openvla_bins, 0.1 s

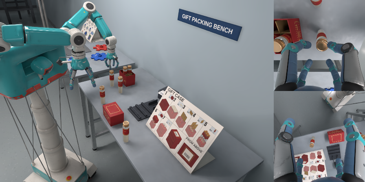R -266 -50 956, -4 83 56, 48 -47 74, 126, tips 0 -73 123, 72 0 123, 0 72 123, -72 0 123. L -202 -200 1596, -3 83 56, -24 53 -81, 52, tips 0 32 124, 33 0 123, 0 -33 124, -32 0 124. Base. Camera 916, 4 -83 -56

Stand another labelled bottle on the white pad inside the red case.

128 128 128 128 128 128 255 128 128 128 128 128 128 128 128 128 128 128 128 128 128 128 128 128 128 104 128 128 128 128 128 128 128 128 128 128 128 128 128 128 128
